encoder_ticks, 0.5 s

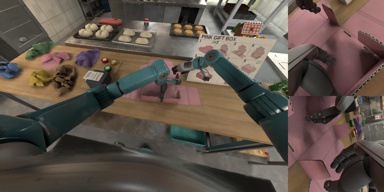R joints 68 23 -61 56 90 -52 -88, 651 -123 86, 50 3 -86, -7 100 -1, 29, tips 15 25 124, 21 69 125, 4 69 125. L joints 55 3 -59 78 34 -89 57, 478 -35 40, -37 -11 -92, -93 6 37, 96, tips 16 8 122, 21 -106 124, 4 -106 125. Torso joints 347. Base. Camera 120 14 541, 55 11 -83, 19 -98 0
2826,2311,1350,2687,3071,1451,1049,29,15,25,124,21,69,125,4,69,125,2676,2080,1377,2938,2439,1035,2698,96,16,8,122,21,-106,124,4,-106,125,347,0,0,2048

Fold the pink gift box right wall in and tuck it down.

2803,2285,1360,2630,3080,1468,994,13,15,33,124,21,61,125,4,59,125,2675,2071,1383,2890,2463,1045,2675,96,16,7,123,21,-106,124,4,-127,120,346,0,0,2048
